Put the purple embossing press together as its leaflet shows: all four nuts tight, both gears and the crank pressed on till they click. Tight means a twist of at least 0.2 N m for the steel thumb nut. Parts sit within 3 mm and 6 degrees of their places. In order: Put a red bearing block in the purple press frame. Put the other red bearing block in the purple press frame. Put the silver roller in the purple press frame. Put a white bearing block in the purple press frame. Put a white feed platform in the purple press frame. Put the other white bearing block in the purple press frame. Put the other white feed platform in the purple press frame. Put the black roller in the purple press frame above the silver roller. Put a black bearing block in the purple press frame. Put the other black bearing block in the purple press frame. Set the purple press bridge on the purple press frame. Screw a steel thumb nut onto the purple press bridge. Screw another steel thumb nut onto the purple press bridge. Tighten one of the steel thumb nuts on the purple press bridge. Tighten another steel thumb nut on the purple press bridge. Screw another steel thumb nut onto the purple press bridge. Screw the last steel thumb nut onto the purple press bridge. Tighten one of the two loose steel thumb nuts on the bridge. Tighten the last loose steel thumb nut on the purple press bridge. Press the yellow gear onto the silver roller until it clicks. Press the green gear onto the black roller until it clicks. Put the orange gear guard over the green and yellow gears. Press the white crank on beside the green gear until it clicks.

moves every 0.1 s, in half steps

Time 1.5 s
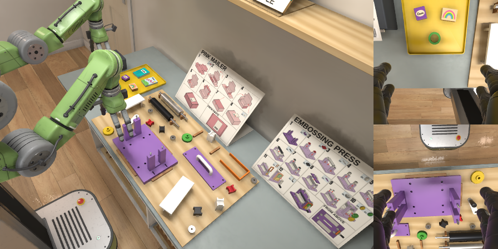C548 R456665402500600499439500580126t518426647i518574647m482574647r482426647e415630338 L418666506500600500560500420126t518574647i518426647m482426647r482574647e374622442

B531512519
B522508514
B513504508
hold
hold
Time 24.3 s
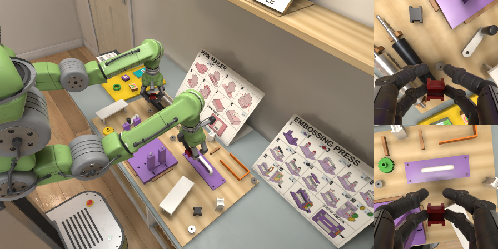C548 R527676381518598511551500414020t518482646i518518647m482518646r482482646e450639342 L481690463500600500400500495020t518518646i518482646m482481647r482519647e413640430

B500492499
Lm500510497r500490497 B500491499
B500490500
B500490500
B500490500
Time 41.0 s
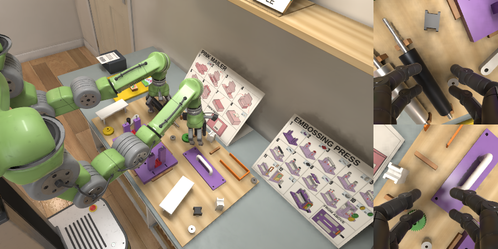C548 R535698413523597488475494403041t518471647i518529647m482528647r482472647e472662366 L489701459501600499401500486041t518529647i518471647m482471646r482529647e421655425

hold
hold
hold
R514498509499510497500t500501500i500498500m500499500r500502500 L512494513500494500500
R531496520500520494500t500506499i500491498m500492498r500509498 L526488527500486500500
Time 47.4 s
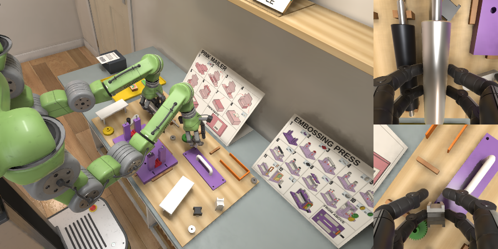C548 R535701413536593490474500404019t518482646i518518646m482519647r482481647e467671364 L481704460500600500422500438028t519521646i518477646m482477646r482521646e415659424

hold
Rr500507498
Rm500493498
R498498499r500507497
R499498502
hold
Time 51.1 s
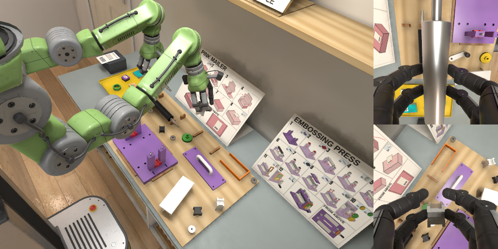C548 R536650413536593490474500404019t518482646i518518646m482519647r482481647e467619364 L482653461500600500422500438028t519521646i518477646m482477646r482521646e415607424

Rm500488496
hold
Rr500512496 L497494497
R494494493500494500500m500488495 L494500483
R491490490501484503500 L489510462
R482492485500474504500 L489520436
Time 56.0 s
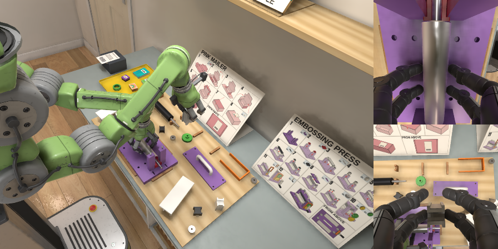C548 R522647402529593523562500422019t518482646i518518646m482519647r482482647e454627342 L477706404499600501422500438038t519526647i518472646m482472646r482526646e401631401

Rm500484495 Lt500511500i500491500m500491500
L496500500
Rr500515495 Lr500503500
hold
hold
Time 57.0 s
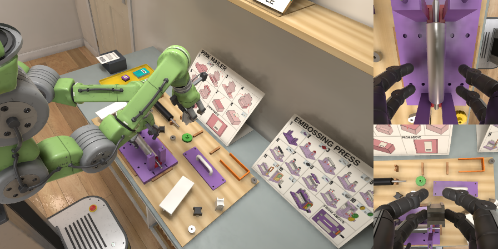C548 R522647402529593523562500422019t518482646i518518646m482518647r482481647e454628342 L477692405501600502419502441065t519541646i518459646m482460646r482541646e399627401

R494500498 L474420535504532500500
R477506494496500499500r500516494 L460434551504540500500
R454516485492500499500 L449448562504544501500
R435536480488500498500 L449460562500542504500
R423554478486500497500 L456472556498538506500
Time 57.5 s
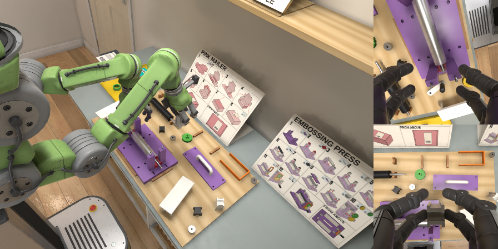C548 R514652399530594519562496422019t518482646i518518646m482518647r482481647e448630338 L467676419503600504404504472066t519541646i518459646m482460646r482541646e390624403

R420560468496500499500m500485494 L474490542496524505500
R422560457508500503500 L490504526496512505500
R436564455511500504500 L498506510
R452568461510500502500 L499502502
R472566477506500500500
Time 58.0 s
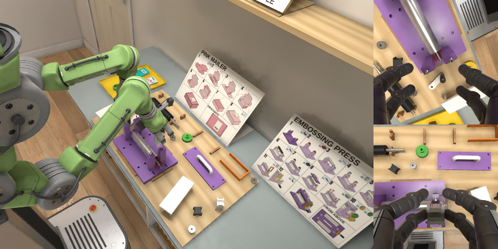C548 R497667390530593521562498422019t518482646i518518646m482518647r482481647e431639321 L464675425500600501401500484066t519541646i518459646m482460646r482541646e390624405

R488556491
R496532499r500517493
R498510499
R498500499
hold
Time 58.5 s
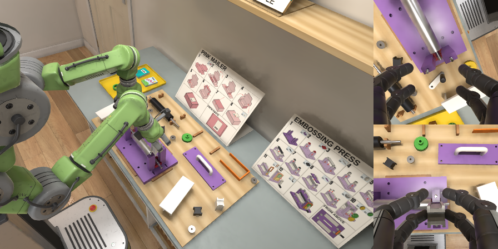C548 R495677389530593523562500422019t518482646i518518646m482519647r482482646e429641317 L464676425500600501401500484066t519541646i518459646m482460646r482541646e390624405

Rm500484493
hold
hold
L499500497
Rm500484494
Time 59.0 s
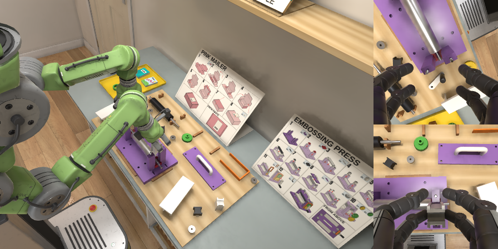C548 R495677388530593523562500422019t518482646i518518646m482519646r482482646e429641318 L464676425500600501401500484066t519541646i518459646m482460646r482541646e390624405

Rr500516494 L498498499
L498498499
hold
R498502499
R498506499
R498512499
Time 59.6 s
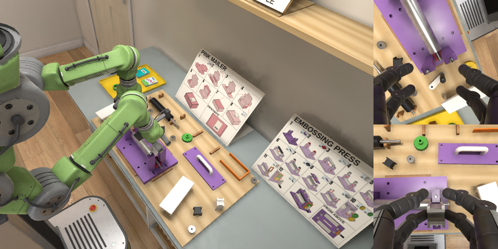C548 R495677389530593523562500422019t518482646i518518646m482518646r482482646e429641317 L464676425500600501401500484066t519541646i518459646m482460646r482541646e390624405

R498516499
R498514499
hold
Rm500483494
hold
hold
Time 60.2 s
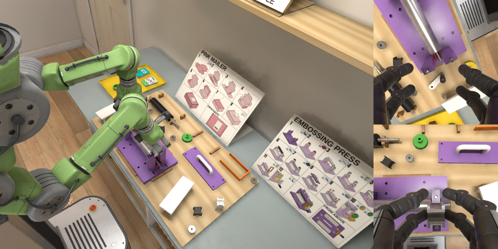C548 R495680389530593523562500422019t518482646i518518646m482519646r482482646e428642317 L464675425500600501401500484066t519541646i518459646m482460646r482541646e390624405

R498516499502500501500m500483494
R497534497504500501500
R497540497m500483494
R498538499m500483494
R498540499m500483495
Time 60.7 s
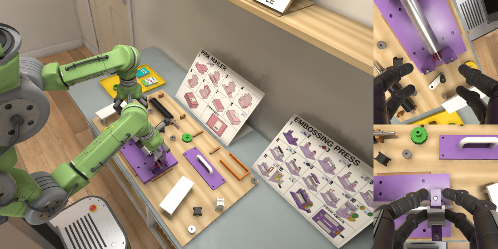C548 R495689389529593524562501422019t518482646i518518646m482519646r482482646e427643316 L464676425500600501401500484066t519541646i518459646m482460646r482541646e390624405

R498538499r500517495
R496528499
R496516499m500482494
R498506499
hold
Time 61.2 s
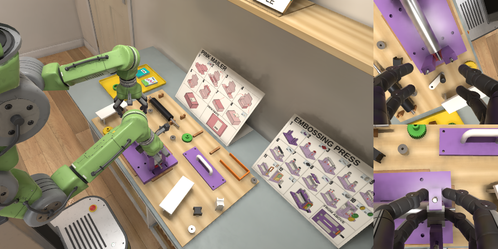C548 R495695388529593525562501422019t518482646i518518646m482518647r482482647e426645315 L464676425500600501401500484066t519541646i518459646m482460646r482541646e390624405

Rr500517493
hold
Rt500497500i500503500m500485494r500515493
R498502499t500492500i500508500m500491494r500508494
R498504499t500490500i500510500m500496495r500504495
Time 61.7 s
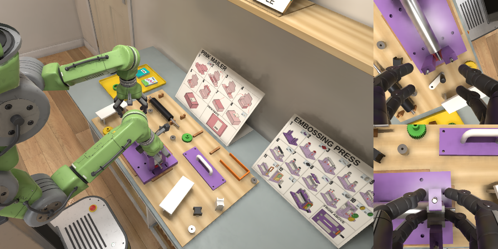C548 R495695388529593525562501422029t518477647i518522646m482519646r482481646e426645315 L464676425500600501401500484066t519541646i518459646m482460646r482541646e390624405

Rm500497496r500502496
Rm500499498r500501498
Rm500501499r500499499
Rm500502500r500498500
Rm500503501r500497501 L497498501500502500500
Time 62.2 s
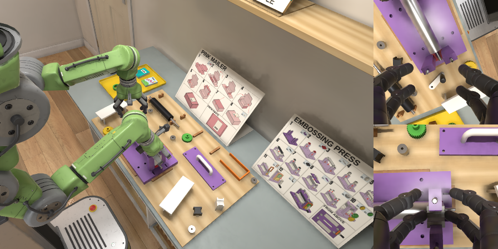C548 R495696389529592525562501422040t518472647i518528646m482521644r482479644e426645315 L464676425500600501401500484066t519541646i518459646m482460646r482541646e390624405

R496496499m500506502r500495502 L494500511500508500500
R498496499m500507502r500494502 L491502520500516500500
R498496499m500505502r500495502 L486506531500520500500
R498494499m500503501 L483510541500522500500
R498474499 L480514548500524500500
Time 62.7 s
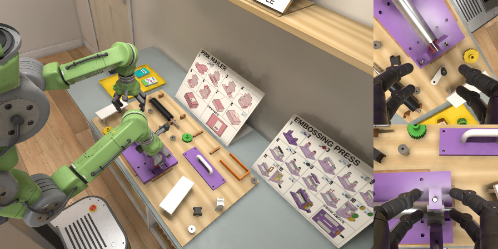C548 R495694388529593525562501422040t518472647i518528646m482528646r482472646e426645315 L461677433500600501400500500066t519541646i518459646m482460646r482541646e389625406

R499448502 L478514549500524500500
R504424508498500499500 L475516550500524500500
R509414516498502499500 L475518550500524500500
R525426526499522504500 L473520550500526500500
R541450532500546511500e531490537 L472520547502526501500e497526509
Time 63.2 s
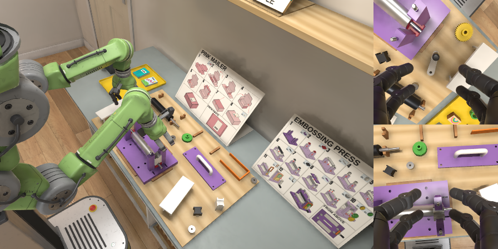C548 R497677392530593522557501418040t518472647i518528646m482528646r482472647e432642321 L455682445500600500402500522066t519541646i518459646m482460646r482541646e388629409

R556482523503564514500 L472522547502526501500
R565508503504574518500 L470524547500526500500
R571520481506580517500 L469524544500528500500
R570524462508580514500 L468526540502530501500
R569522445510580514500 L466530534503532499500
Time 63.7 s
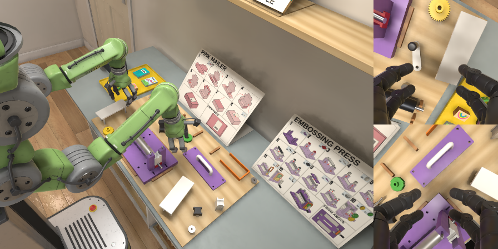C548 R517679389525597507485511402040t518472647i518528646m482528646r482472647e445640334 L446690459500600500413500549066t519541646i518459646m482460646r482541646e386635411

R568520431510578514500 L464532527501532498500
R569514423510576512500 L467534520500530500500
R568510420510572512500 L474532514502528501500
R565504417509568512500 L483528506502522501500
R563504415506566513500 L489524502502516501500
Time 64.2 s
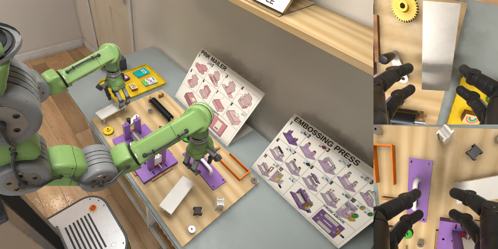C548 R535683368515599502425513435040t518472647i518528646m482528646r482472647e456639335 L440698463500600500427500569066t519541646i518459646m482460646r482541646e383639411

R561502414506564513500 L494514500
R560506413504562512500 L496504499500502500500
R557514414502562511500
R553526419502560511500
R542548432501552509500
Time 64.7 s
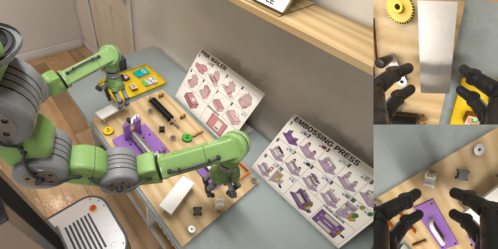C548 R549687348504600501402504482040t518472647i518528646m482528646r482472647e472636332 L439699463500600500429500570066t519541646i518459646m482460646r482541646e383640411

R531568450500542506500
R517570472499528504500
R503556491498516499500
R498530499499508497500
R497508503
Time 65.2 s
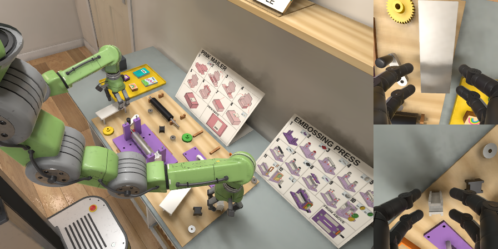C548 R554702341500600500400500507040t518472647i518528646m482528646r482472647e477637330 L439699463500600500429500570066t519541646i518459646m482460646r482541646e383640411

R497498501
hold
hold
hold
L500500500
hold
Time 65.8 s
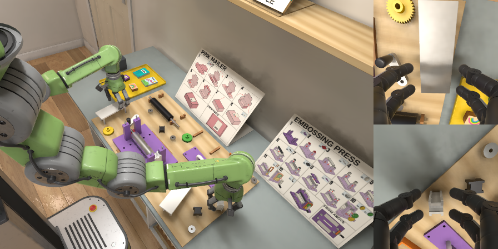C548 R554702341500600500400500506040t518472647i518528646m482528646r482472647e477637330 L440700463500600500429500570066t519541646i518459646m482460646r482541646e383640411

hold
hold
R497514501 L497506501
R497530501500498500500 L497514501
R498532499 L498520499
R498526499500500500500 L498522499
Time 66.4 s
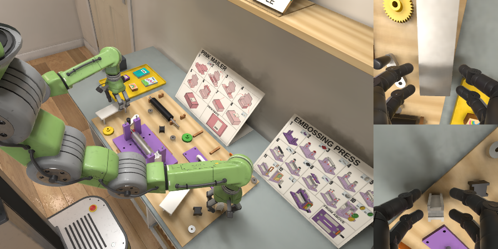C548 R554707341500600500400500505040t518472647i518528646m482528646r482472647e478638330 L439702463500600500429500570066t519541646i518459646m482460646r482541646e383640411

R498514499 L498514499
hold
hold
hold
R498500499t500503500i500498500m500498500r500503500 L498500499t500497500i500503500m500503500r500497500
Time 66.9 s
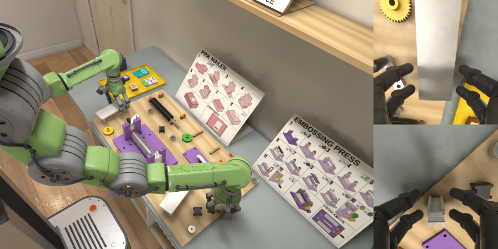C548 R554709341500600500400500506040t518472647i518528646m482528646r482472647e478638330 L439704463500600500429500570066t519541646i518459646m482460646r482541646e383641411

R498502499t500508500i500492500m500492500r500508500 L498502499t500495500i500505500m500505500r500495500
R498502499t500507500i500490500m500490500r500505500 Lt500495500
Rt500505500i500495500m500495500r500505500 Lt500495500i500505500m500505500r500495500
Rr500502500 Lt500495500i500505500m500505500r500495500
Rt500508497i500489496m500489496r500513496 L497500501t500499500i500501500m500500501r500499500
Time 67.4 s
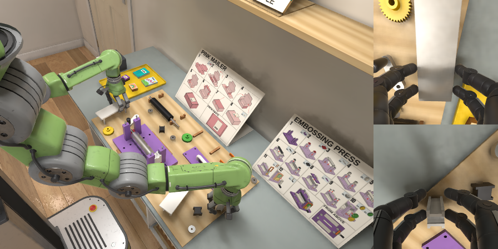C548 R554710341500600500400500506024t518480646i518520646m482520646r482479647e478638330 L440705463500600500429500570053t519534647i518465646m482466646r482535646e383641411

Rt500502500i500498500m500498500r500502500 Lt500487497i500518496m500518496r500482496
R497494501t500505499i500493498m500492498r500508498 L498498499t500475492i500536488m500536487r500465488
R495468502500502500500t500511496i500485494m500479492r500520492 L498486499t500469489i500543483m500544482r500458483
R492438505500504500500t500516493i500477489m500472487r500528487 L498472499t500473491i500537486m500538486r500463486
R480418520500506500500t500494502i500508503m500500501r500501500 L497464501t500477493i500532489m500533489r500468489
